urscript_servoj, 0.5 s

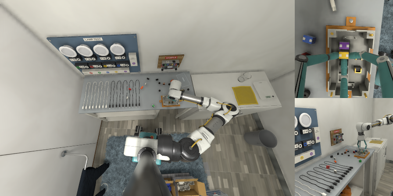R joints 80 53 -94 129 71 -90 -84, 491 -204 32, 2 -12 -99, -94 32 -6, 12, tips 0 -18 199, 14 9 199, -2 2 198. Torso joints 339. Base. Camera 108 4 1041, 34 4 -94, 10 -99 0
servoj([1.3995, 0.9237, -1.6468, 2.2463, 1.2415, -1.5717, -1.4621])
rq_move(237)
set_thumb([0.000, -0.018, 0.199])
set_index([0.014, 0.009, 0.199])
set_middle([-0.002, 0.002, 0.198])
set_torso([0.339])
set_base([0.000, 0.000, 0.0000])

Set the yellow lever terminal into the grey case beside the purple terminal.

servoj([1.4021, 0.9241, -1.6440, 2.2461, 1.2453, -1.5740, -1.4635])
rq_move(228)
set_thumb([0.000, -0.022, 0.199])
set_index([0.017, 0.011, 0.199])
set_middle([-0.005, 0.004, 0.198])
set_base([0.000, 0.000, 0.0001])
